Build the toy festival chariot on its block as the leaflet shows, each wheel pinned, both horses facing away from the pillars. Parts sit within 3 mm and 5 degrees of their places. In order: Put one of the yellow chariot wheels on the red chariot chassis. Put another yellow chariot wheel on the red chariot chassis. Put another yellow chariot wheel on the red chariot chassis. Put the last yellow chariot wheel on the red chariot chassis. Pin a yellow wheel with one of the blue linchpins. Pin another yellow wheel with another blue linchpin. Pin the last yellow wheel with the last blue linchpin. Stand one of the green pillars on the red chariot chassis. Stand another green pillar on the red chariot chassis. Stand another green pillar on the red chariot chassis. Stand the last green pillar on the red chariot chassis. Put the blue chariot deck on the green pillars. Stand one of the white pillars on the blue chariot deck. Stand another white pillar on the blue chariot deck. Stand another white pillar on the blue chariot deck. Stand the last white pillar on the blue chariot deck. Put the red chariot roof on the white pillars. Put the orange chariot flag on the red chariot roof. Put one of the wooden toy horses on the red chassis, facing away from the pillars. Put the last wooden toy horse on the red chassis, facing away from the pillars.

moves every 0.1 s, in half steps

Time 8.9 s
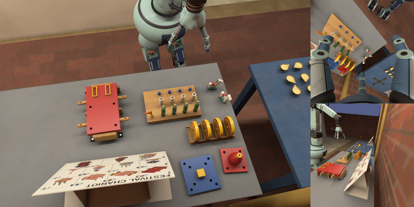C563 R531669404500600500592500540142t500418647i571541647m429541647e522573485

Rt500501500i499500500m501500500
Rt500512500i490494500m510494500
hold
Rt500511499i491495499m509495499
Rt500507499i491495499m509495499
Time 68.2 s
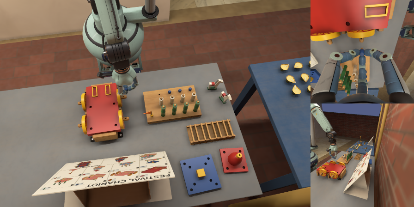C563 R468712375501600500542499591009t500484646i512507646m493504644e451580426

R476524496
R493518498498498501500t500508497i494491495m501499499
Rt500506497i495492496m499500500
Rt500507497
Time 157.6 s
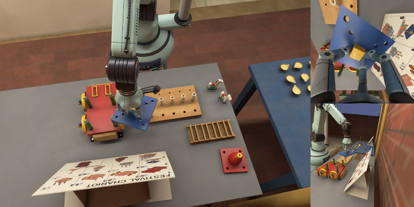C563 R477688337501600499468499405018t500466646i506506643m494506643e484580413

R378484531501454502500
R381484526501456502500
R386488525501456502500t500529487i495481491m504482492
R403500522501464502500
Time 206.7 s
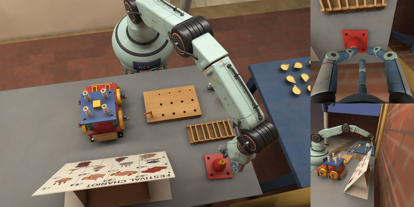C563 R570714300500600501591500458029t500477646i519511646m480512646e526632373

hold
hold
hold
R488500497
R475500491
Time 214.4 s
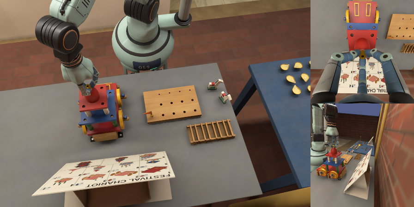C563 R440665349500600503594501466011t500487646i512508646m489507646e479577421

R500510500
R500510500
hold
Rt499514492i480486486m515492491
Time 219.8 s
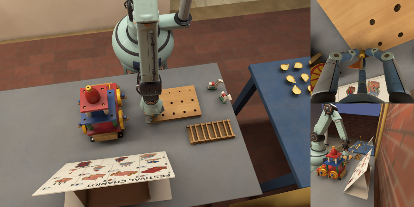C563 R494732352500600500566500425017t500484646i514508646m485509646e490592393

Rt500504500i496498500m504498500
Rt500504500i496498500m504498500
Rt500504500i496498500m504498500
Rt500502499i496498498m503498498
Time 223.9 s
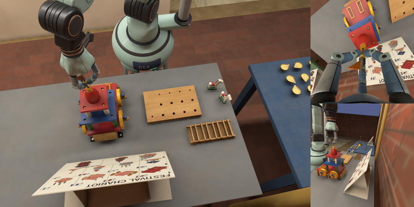C563 R440657349493600498568503427008t500488645i510506646m489506645e482575427

R500510500
R500510500
R500510500
R500510500
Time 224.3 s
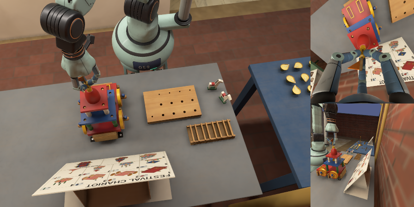C563 R440660349493600498568503427008t500488645i510506646m489506645e482575427

R500510500
R500510500
R500510500
hold
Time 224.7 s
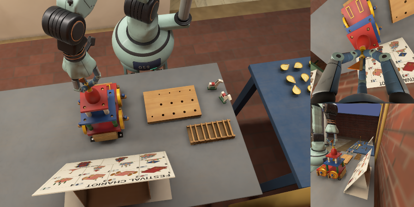C563 R440661349493600498568503427008t500488645i510506646m489506645e482575426

hold
R500500500
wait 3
Rt500511495i485492491m514492492
Rt500505498i494497497m506497497
Rt500499500i501500500m499500500
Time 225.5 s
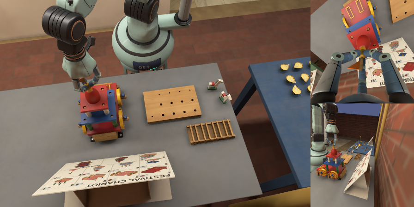C563 R440661349493600498568503427008t500488646i510506646m489506646e482575426

Rt500497500i502501500m498501500
Rt500495500i504502500m496502500
hold
Ri504502500
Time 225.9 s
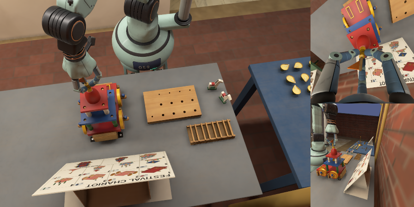C563 R440661349493600498568503427017t500483646i514508646m486508646e482575426

Rt500498500i503502500m498502500
Rt500498500m498501500
Rt500498501i502501501m498501501
Ri501501501
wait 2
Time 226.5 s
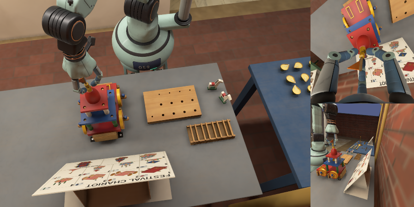C563 R440661349493600498568503427024t500480647i517510647m482510647e482575426

R500482500
R500458500
R500430500
R500408500t500494500i505503500m495503500
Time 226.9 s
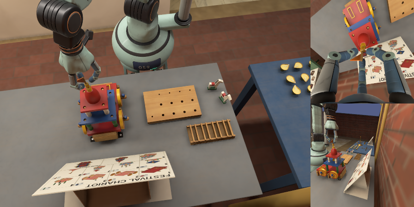C563 R440652349493600497568503427024t500480647i517510647m482510647e483575428

R500396500
R503396500i505503500
R516422505502502499500t500498500
R533452510502506499500m499501500
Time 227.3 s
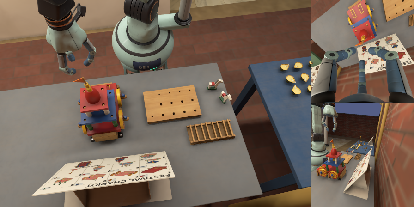C563 R441633349493600497568503427035t500474647i522513647m478513647e483574430

R555496518502510499500
R575534525500512497500
R589556530500514497500
R593564532503516498500
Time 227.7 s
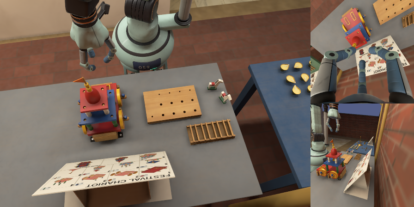C563 R457636354494600499561502421036t500474647i523513647m477513647e487573439

R593564532503516498500
R594566531502516496500
R596566532500516497500
R596566532502516499500
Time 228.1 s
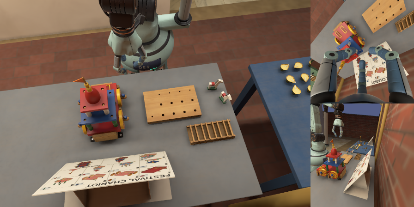C563 R478651361495600501551503414036t500474647i523513647m477513647e487572447

R596568532503516498500
R594566531502516496500
R596568532502516496500
R594566531502516496500
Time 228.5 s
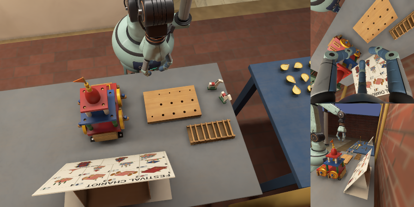C563 R497664368495600502541504409036t500474647i523513647m477513647e484572447

R594566531502516496500
R594566531502516496500
R596566529502516496500
R596566529503516498500
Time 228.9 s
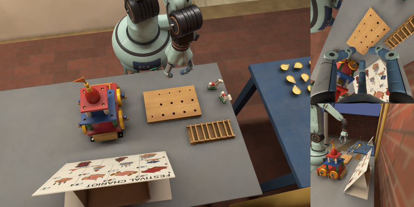C563 R520680376497600504529505404036t500474647i523513647m477513647e485573438

R597568531502516499500
R597568531500516497500
R597568531502516496500
R596566529503516498500
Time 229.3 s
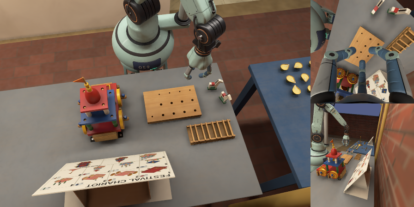C563 R542695383497600506517506402036t500474647i523513647m477513647e495576426

R599568530503516498500
R596566529502516496500
R589564527502514496500
R574556521500512497500
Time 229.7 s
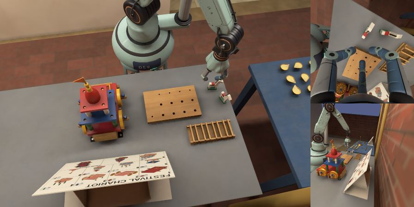C563 R560708389498600508506508401036t500474647i523513647m477513647e512583416

R548548513500508497500
R522538506
R506522501502502499500
hold
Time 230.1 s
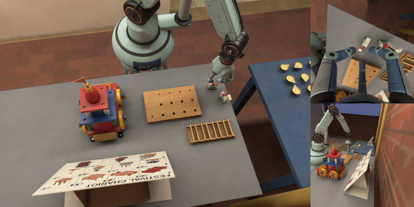C563 R569717392499600509502509400036t500474647i523513647m477513647e520588413

hold
hold
R503518498499500498500
R506538498
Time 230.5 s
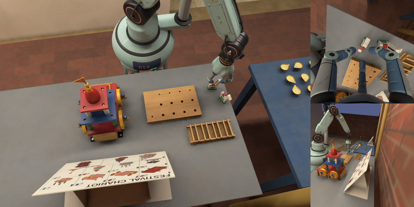C563 R569719392500600508501508400036t500474647i523513647m477513647e521588412

R504552499
R502554499
R500544500
R500528500
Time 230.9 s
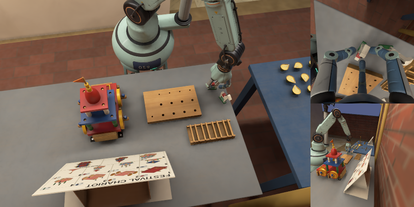C563 R570730391500600509501509400036t500474647i523513647m477513647e527594408

R500514500
hold
hold
Rt500506500i495497500m505497500
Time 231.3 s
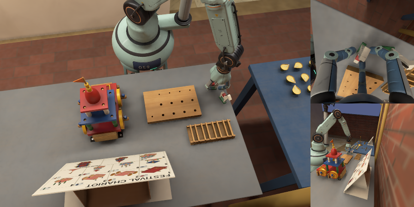C563 R570732391500600508501508400036t500474647i523513647m477513647e528595407

hold
Rt500506500i495497500m505497500
Rt500506500i495497500m505497500
Rt500506500i495497500m505497500
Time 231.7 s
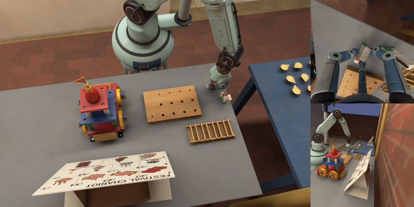C563 R570732391500600508501508400022t500482647i517510647m483510647e528595407

Rt500506500i495497500m505497500
Rt500501499i494497499m505497499
Rt500500499i494496499m500499499
Ri494496499
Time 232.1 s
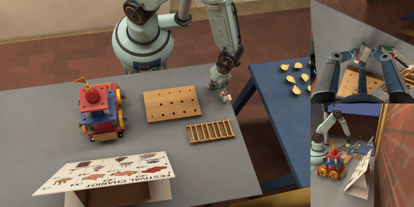C563 R570732391500600508501508400015t500482647i511508647m487508647e528595407

Rt500502499i499498499m501499499
Rt500509497i494496496m509494496
Rt500514494i488492492m516490492
Rt500517491i483489488m518488489
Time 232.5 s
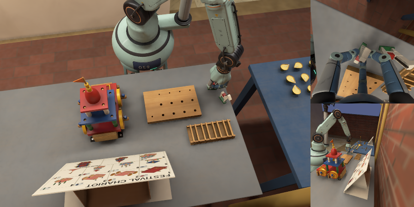C563 R570732391500600508501508400007t500484647i506507645m493507644e528595407

hold
Rt500517491i488489491m511489492
Rt500516492
Ri489488492
R500496500
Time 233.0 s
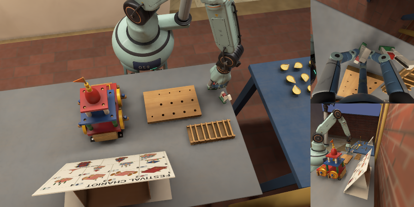C563 R570732391500600508501508400006t500484646i506507644m494507644e528595407

R500480500
R500460500
R498432501i490487492m510488492
R494408499
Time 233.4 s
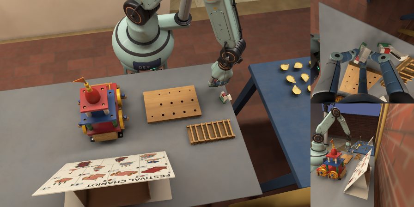C563 R570725391500600508501508400006t500484647i505507645m494507644e523590411

R480396497500494500500
R462398497499486498500
R432414494500476497500
R407438494500468497500t500517491i491487491m510487491
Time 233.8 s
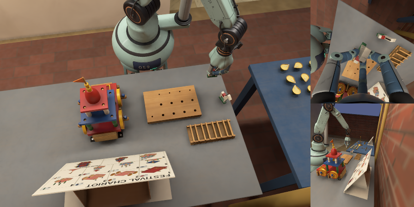C563 R563703391501600507509507401006t500484647i505506645m493506644e506580421

R390466492498462497500
R384488491495460496500
R381500490495460496500i492487492m509487492
R380506492496458498500
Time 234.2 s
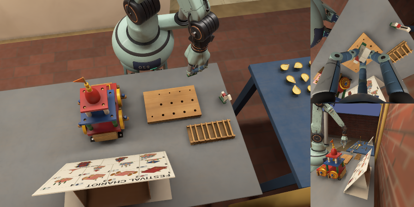C563 R536697388503600505540503408006t500484647i505506644m493506644e490574432

R379508490496458498500
R379506490496458498500
R377506491494458499500
R380506492494458499500t500518491i493486493m508487493
